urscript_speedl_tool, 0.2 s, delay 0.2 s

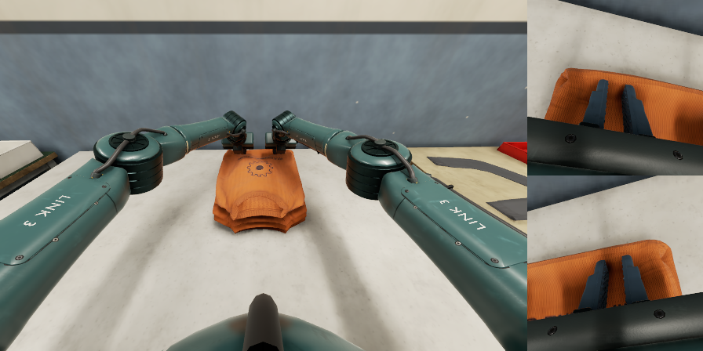R 60 369 640, -1 80 60, 100 0 2, 18. L -94 368 640, -2 80 61, 100 1 1, 19. Base. Head 0 38. Camera 1251, 0 61 79, 100 0 0

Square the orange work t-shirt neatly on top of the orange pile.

speedl(in_tool([0.056, 0.002, -0.084, -0.01, 0.00, -0.03]), a=5) # right
rq_move(212) # right
speedl(in_tool([0.059, -0.006, -0.090, -0.02, -0.01, -0.01]), a=5) # left
rq_move(212) # left
set_base([0.000, 0.000, 0.00])
set_head([0.00, 0.00])
